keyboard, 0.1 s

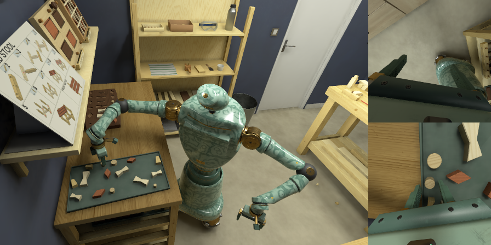R -383 961 773, 0 100 -1, 54 0 -84, 43. L 454 1168 549, 0 100 0, -90 0 43, 110. Base. Camera 1869, 5 64 76, 100 -8 0

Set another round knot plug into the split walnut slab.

R> f4
